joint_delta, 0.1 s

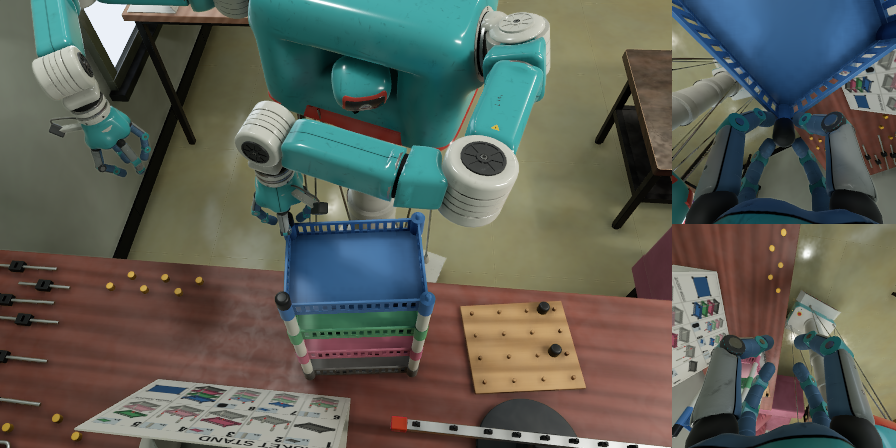R joints 69 84 -60 114 105 -84 -115, 403 -331 414, 0 15 -99, -95 32 5, 35, tips 0 -24 123, 24 0 123, 0 24 123, -24 0 123. L joints 93 26 -69 94 -85 94 117, 401 5 421, 1 0 -100, 86 51 0, 32, tips 0 22 123, 22 0 123, 0 -23 122, -22 0 122. Torso joints 603. Base. Camera 788 326 1168, -46 -27 -85, -42 91 -6

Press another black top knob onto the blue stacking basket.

R500500500500500500500499t500500500i500500499m500499500r500500500 L515504511495515513498502t500502501i501500500m500499501r499500501
